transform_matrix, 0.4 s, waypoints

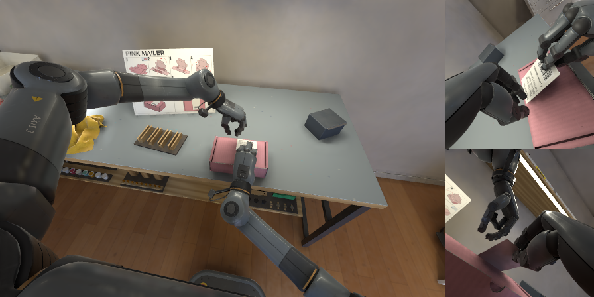R 540 1 117, 91 -14 -39, 40 1 92, 0, tips 16 39 123, 24 51 125, 6 52 123, -14 43 56. L 617 59 122, 1 1 -100, -20 98 0, 11, tips 17 -33 124, 25 -61 125, 6 -61 125, -13 -40 66. Base. Head 10 50. Camera 126 14 609, 63 11 -77, 17 -98 0
right matrix: 0.131 0.395 0.909 0.540 0.989 0.006 -0.145 0.001 -0.063 0.919 -0.390 0.117; gripper: 0.000; thumb: 0.016 0.039 0.123; index: 0.024 0.051 0.125; middle: 0.006 0.052 0.123; ring: -0.014 0.043 0.056
left matrix: -0.979 -0.205 0.013 0.617 -0.205 0.979 0.008 0.059 -0.014 0.005 -1.000 0.122; gripper: 0.011; thumb: 0.017 -0.033 0.124; index: 0.025 -0.061 0.125; middle: 0.006 -0.061 0.125; ring: -0.013 -0.040 0.066
base: 0.000 0.000 0.000
head: 0.174 0.874

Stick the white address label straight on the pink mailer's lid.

right matrix: 0.130 0.398 0.908 0.532 0.989 0.006 -0.145 0.001 -0.063 0.917 -0.393 0.092; thumb: 0.018 0.050 0.119; index: 0.023 0.044 0.122; middle: 0.006 0.048 0.121; ring: -0.013 0.043 0.056
left matrix: -0.977 -0.213 0.013 0.615 -0.212 0.977 0.008 0.028 -0.014 0.005 -1.000 0.117; index: 0.025 -0.060 0.125; middle: 0.006 -0.061 0.124; ring: -0.013 -0.041 0.066
